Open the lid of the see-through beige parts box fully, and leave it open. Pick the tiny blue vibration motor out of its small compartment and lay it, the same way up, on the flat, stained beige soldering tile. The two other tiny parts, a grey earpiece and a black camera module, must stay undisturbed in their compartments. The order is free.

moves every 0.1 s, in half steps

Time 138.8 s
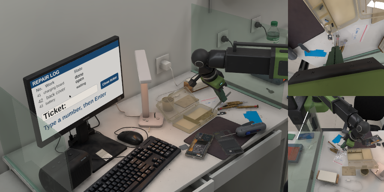C530 R572743655541588525449500586001e568684632

R503502498
hold
R503502498499500503500
hold
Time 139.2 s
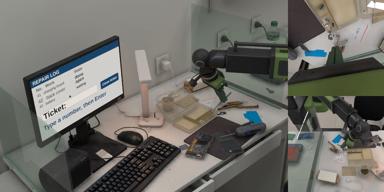C530 R572743654541588524449500586001e569684632

R503502498
R502500496
hold
R501496494501500497500
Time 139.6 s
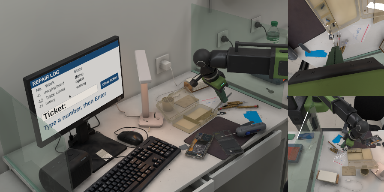C530 R573743654540588524449500586001e570684632

R499492496503500493500
R497488495504500492500
R498490497504500492500
hold
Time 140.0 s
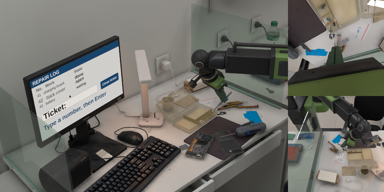C530 R572742653543587526449500586001e568684630

hold
R500498500
hold
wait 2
R496500505
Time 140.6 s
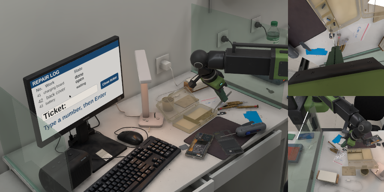C530 R572741653544586526449500586001e567684630

R494500509
R492500513
R490500514
R492500510499500503500
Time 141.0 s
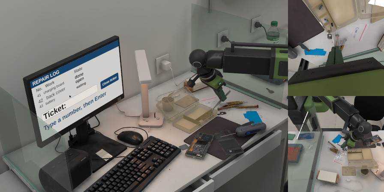C530 R571741655544586526449500586001e566684631

hold
hold
R500500500500500500500
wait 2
R500502500500500500500
R501506502499500503500
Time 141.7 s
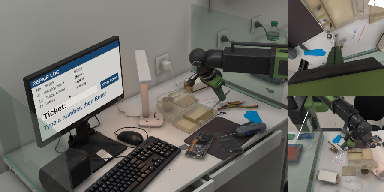C530 R571741656543586526449500586001e566684632

R501506502498500504500
R501506502496500505500
R501506502
R500504500498500504500
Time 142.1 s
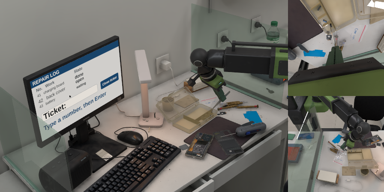C530 R571742656542587525449500586001e568684633

R502502499
hold
R502500496
R502500496
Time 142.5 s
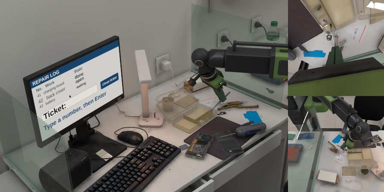C530 R571743656540588524449500586001e568684633

R502502496498500501500
R502502496
R503502498498500501500
R503502498
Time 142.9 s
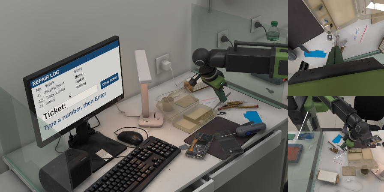C530 R572743655540589523449500586001e569684633

R503502498499500503500
R503502498
R502502496499500503500
R502502496
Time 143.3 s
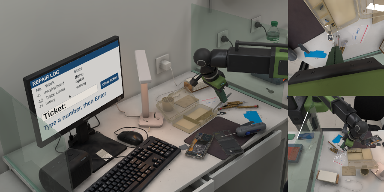C530 R572744655539589523449500586001e571684633

R502502496
R504500495
R501498494
R501496494501500497500
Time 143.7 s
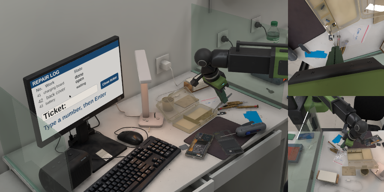C530 R573744654538590523449500586001e571684632

R499490496504500492500
R497486495505500489500
R496488498506500491500
hold
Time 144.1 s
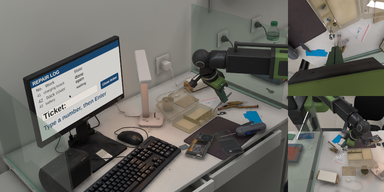C530 R572742653542587525449500586001e569684631

hold
hold
hold
R496500505
R493504512498500501500
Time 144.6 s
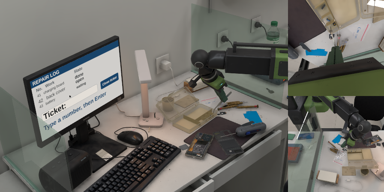C530 R572742654543587526449500586001e568684630

R492506517496500505500
R493510519496500508500
R497510514494500509500
R500512507494500509500
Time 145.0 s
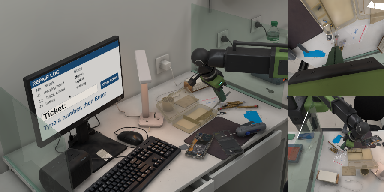C530 R571743656540589524449500586001e569684634

R502510503496500508500
R501508502496500508500
R503506501
R502502499
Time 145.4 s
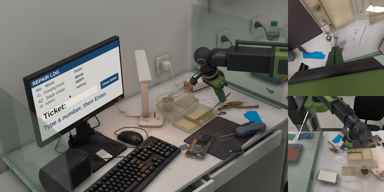C530 R572744657536591521449500586001e571684635

R503502498
R504500495
R504500495
R504500495
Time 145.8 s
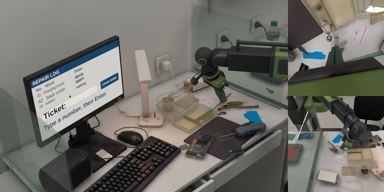C530 R572745656536591521449500586001e572684635

R504500495
R504498495
R501496494502500496500
R499492496504500492500
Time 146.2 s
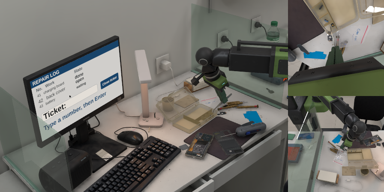C530 R573745655536591521449500586001e572684634

R495486496507500488500
R495482496508500487500
R495484496507500488500
hold
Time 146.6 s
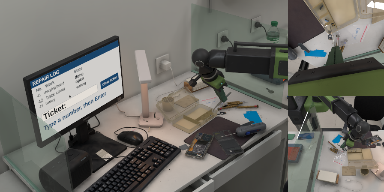C530 R572742655542588525449500586001e568684632

hold
hold
hold
R496504508499500503500
